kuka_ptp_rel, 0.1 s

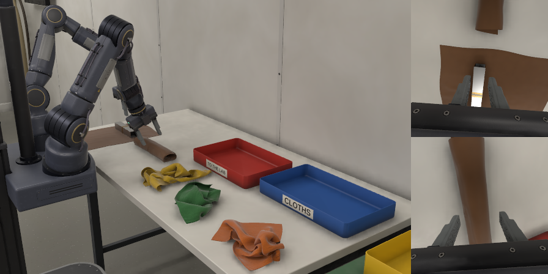R joints -24 38 7 117 -70 34 -3, 439 -39 870, 38 0 -93, 93 0 38, 67. L joints -3 25 8 107 -32 50 -60, 454 178 922, 10 0 -100, -100 0 -10, 30. Torso joints 482. Base. Camera -380 -1702 1504, 51 79 -33, 84 -55 -2

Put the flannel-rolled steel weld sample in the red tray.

R: PTP_REL {A1 2.77, A2 1.04, A3 2.46, A4 -3.00, A5 5.31, A6 3.13, A7 -6.47}
L: GRIP(30.5)
